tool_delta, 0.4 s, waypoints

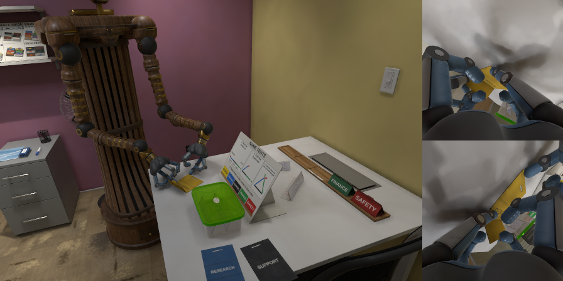R -251 802 1185, 66 70 -27, 48 -67 -57, 11, tips 0 4 176, 34 0 132, 0 34 132, -34 0 132. L -166 792 1270, -39 81 -44, 54 59 60, 19, tips 0 4 181, 34 0 132, 0 -34 132, -34 0 132. Base. Camera 814, -2 42 91, 100 5 0

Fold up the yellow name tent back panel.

R500497502501500500513t500487507i500500500m500500500r500500500 L500483487500500500495t500495497i500500500m500500499r500501501 B500500500
